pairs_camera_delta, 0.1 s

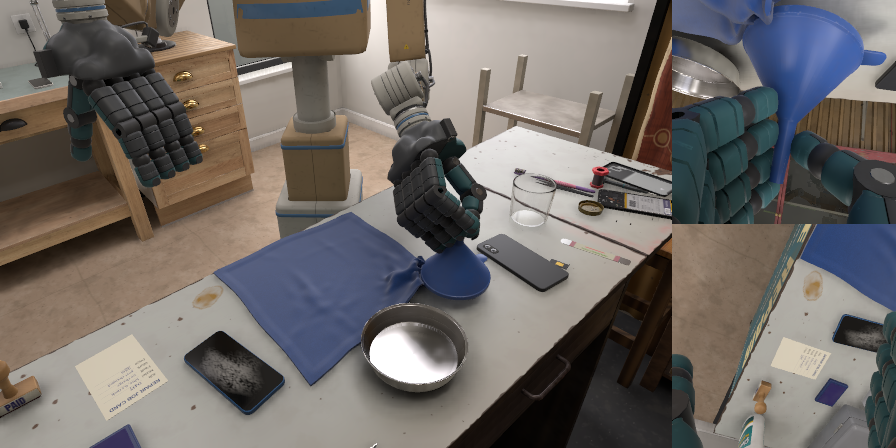R -314 -106 686, 6 88 48, 90 16 -41, 156, tips 0 -96 181, 43 93 184, 14 93 184, -14 93 184, -43 93 184. L 194 3 737, 33 90 -28, 87 -17 47, 9, tips 0 19 179, 43 -15 183, 14 -15 183, -14 -15 183, -43 -15 183. Camera 550, -6 -83 -55

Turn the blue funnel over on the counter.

R: position x=+0 y=+0 z=+0 | L: position x=+1 y=-20 z=-2 rotation rx=+5.5 ry=-1.8 rz=+3.0 grip=-9 thumb thumb_x=+0 thumb_y=-15 thumb_z=-6 index index_x=+0 index_y=+7 index_z=-3 middle middle_x=+0 middle_y=+7 middle_z=-3 ring ring_x=+0 ring_y=+7 ring_z=-3 little little_x=+0 little_y=+7 little_z=-3
